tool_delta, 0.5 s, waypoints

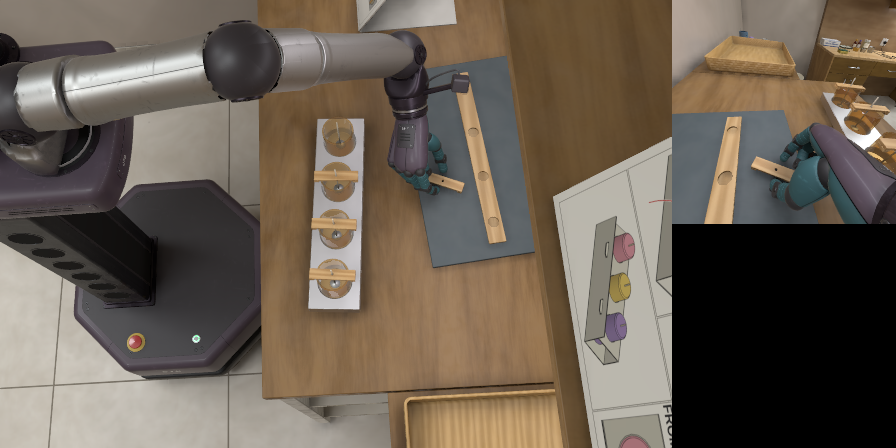R 87 1185 488, 44 88 -17, -36 0 -93, 16, tips 15 25 124, 15 68 125, 6 44 75, -10 40 66, -21 39 60. Base. Camera 2010, -8 94 32, 100 8 0

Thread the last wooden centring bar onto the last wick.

R500501504500500500493t500505500i500496500m500500500r500500500l500500499 B500500500
